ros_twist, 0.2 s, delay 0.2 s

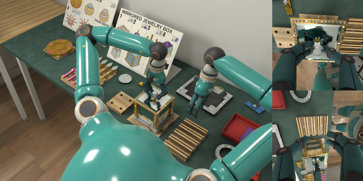R 393 -40 1000, -17 1 -98, -98 -1 17, 46, tips 0 -32 146, 12 31 147, -12 31 147. L 397 170 943, -1 1 -100, -1 -100 -1, 25, tips 0 21 145, 12 -20 146, -12 -21 146. Base. Camera -300 -313 1798, 54 46 -70, 64 -77 0

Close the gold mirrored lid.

right_twist: {linear: {x: 0.000, y: 0.000, z: 0.000}, angular: {x: 0.00, y: 0.00, z: 0.00}}
right_gripper: {position: 0.046}
right_thumb: {thumb_x: 0.000, thumb_y: 0.000, thumb_z: 0.000}
right_index: {index_x: 0.000, index_y: 0.000, index_z: 0.000}
right_middle: {middle_x: 0.000, middle_y: 0.000, middle_z: 0.000}
left_twist: {linear: {x: 0.000, y: 0.000, z: 0.000}, angular: {x: 0.00, y: 0.00, z: 0.00}}
left_gripper: {position: 0.034}
left_thumb: {thumb_x: 0.000, thumb_y: 0.007, thumb_z: 0.000}
left_index: {index_x: 0.000, index_y: -0.015, index_z: 0.001}
left_middle: {middle_x: 0.000, middle_y: -0.013, middle_z: 0.001}
cmd_vel: {linear: {x: 0.000, y: 0.000}, angular: {z: 0.00}}
